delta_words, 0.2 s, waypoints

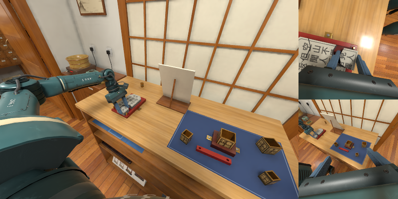R 353 67 -5, -3 63 78, 99 -7 10, 110. L -150 428 487, 32 93 -20, -53 1 -85, 49. Base. Head 32 36. Camera 465, 0 59 81, 100 0 0

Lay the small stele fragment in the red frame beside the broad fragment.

R down 1 L down 1 near 1 tipaway 0 open 5 B500500500 E498499
